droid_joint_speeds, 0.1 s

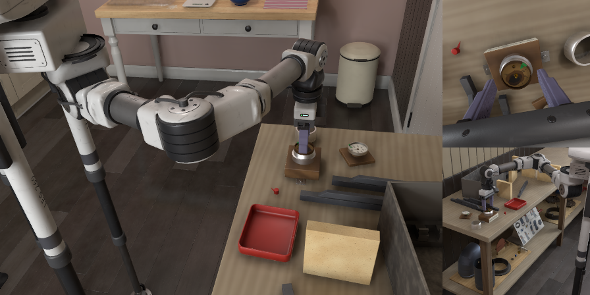R joints 48 98 -90 105 -83 88 -112, 735 39 886, 1 0 -100, 20 98 0, 64. Torso joints 588. Base. Camera 609 -795 1489, -8 80 -59, 100 5 -7

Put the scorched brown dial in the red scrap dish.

[-0.02, -0.05, -0.06, 0.00, -0.06, -0.05, 0.01, 0.42, 0.000, 0.000, 0.000, 0.00]
